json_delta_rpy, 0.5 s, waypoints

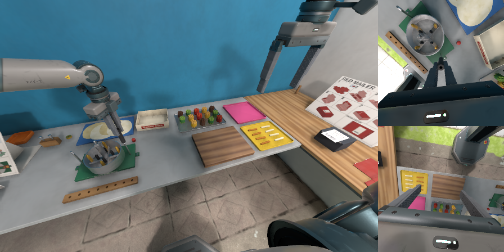R 442 -427 419, 0 0 -100, 0 100 0, 128. L 627 172 195, -1 0 -100, 87 -49 0, 19. Base. Camera 135 -24 600, 72 -21 -67, -28 -96 0

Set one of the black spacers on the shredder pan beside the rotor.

{"right": {"position": {"x": 0.0, "y": -0.1, "z": -0.1}}, "left": {"position": {"x": 0.2, "y": 0.5, "z": -10.5}, "grip": 0.00}, "base": {"forward": 0.0, "left": 0.1, "turn_left": 0.0}}
